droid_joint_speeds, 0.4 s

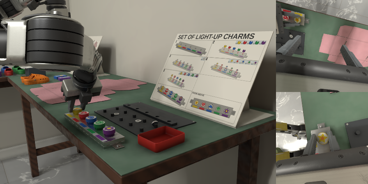R joints 89 53 -101 114 -70 46 -41, 398 -75 822, 0 64 -77, 100 0 0, 31. L joints 118 24 -91 94 -63 98 -108, 403 61 1021, 0 0 -100, 0 100 0, 110. Torso joints 293. Base. Camera 123 -877 1051, 53 82 -22, 84 -55 -3

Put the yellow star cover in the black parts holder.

[0.03, 0.01, 0.02, 0.02, 0.02, 0.03, 0.02, 1.00, 0.00, 0.00, 0.00, 0.01, 0.00, 0.00, 0.01, 0.00, 0.000, 0.000, 0.000, 0.000]
